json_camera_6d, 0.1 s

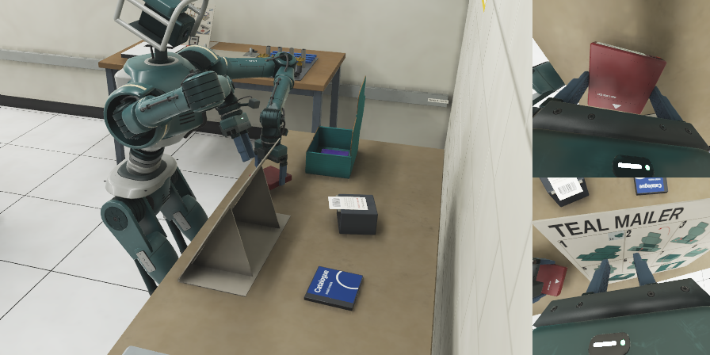R -53 -63 1682, 36 93 10, -29 21 -93, 42. L 14 -6 1963, -1 89 46, 70 34 -63, 101. Base. Camera 1757, 1 -89 -46
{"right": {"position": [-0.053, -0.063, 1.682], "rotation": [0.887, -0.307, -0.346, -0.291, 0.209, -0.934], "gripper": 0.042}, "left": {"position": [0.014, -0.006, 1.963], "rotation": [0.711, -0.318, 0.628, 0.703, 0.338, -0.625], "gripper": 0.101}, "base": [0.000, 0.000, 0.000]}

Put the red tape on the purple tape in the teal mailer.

{"right": {"position": [-0.053, -0.064, 1.682], "rotation": [0.887, -0.307, -0.346, -0.291, 0.209, -0.933], "gripper": 0.042}, "left": {"position": [0.031, -0.038, 1.965], "rotation": [0.780, -0.281, 0.559, 0.625, 0.369, -0.688], "gripper": 0.092}, "base": [0.000, 0.000, 0.000]}
